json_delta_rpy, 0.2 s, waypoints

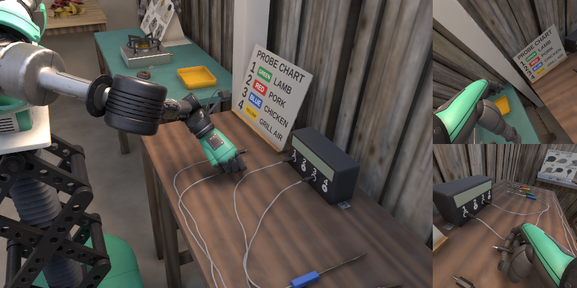R 524 -275 15, 47 3 -88, 6 -100 0, 0, tips 18 35 106, 19 56 108, 6 43 69, -9 40 61, -20 39 55. L 447 142 355, 0 0 -100, -100 0 0, 96, tips 15 12 123, 21 -106 124, 4 -106 125, -13 -107 122, -28 -104 102. Base. Camera 154 -983 621, 33 77 -55, 92 -39 0

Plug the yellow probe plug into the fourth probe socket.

{"right": {"position": {"x": 13.1, "y": -30.4, "z": 21.7}, "rotation": {"roll": 1.1, "pitch": 0.1, "yaw": -1.0}, "thumb": {"thumb_x": 1.0, "thumb_y": 7.0, "thumb_z": -3.0}, "index": {"index_x": 0.7, "index_y": -6.7, "index_z": -2.5}, "middle": {"middle_x": 0.0, "middle_y": 0.0, "middle_z": -3.0}, "ring": {"ring_x": -1.0, "ring_y": 0.0, "ring_z": -3.0}, "little": {"little_x": 0.0, "little_y": 0.0, "little_z": -2.0}}, "left": {"position": {"x": -0.2, "y": -0.3, "z": -0.2}, "rotation": {"roll": 0.1, "pitch": 0.0, "yaw": 0.0}}, "base": {"forward": 0.1, "left": 0.0, "turn_left": 0.0}}
